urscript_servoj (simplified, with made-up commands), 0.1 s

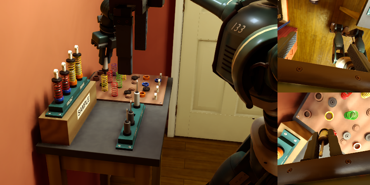R joints 113 37 -120 89 -86 75 -93, 555 -244 146, 20 -17 -97, -62 -78 1, 19. L joints 1 121 31 104 130 -108 29, 316 365 388, 0 0 -100, 0 -100 0, 110. Torso joints 404. Base. Camera 218 835 547, 17 -89 -43, -98 -19 1
right: servoj([1.9739, 0.6420, -2.0908, 1.5458, -1.5075, 1.3054, -1.6247])
right: rq_move(211)
left: servoj([0.0191, 2.1108, 0.5359, 1.8195, 2.2675, -1.8904, 0.5135])
left: rq_move(0)
set_torso([0.404])
set_base([0.000, 0.000, 0.0000])

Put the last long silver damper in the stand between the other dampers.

right: servoj([1.9858, 0.5906, -2.0713, 1.6812, -1.5199, 1.3194, -1.4424])
right: rq_move(225)
left: servoj([0.0199, 2.1110, 0.5364, 1.8185, 2.2682, -1.8912, 0.5132])
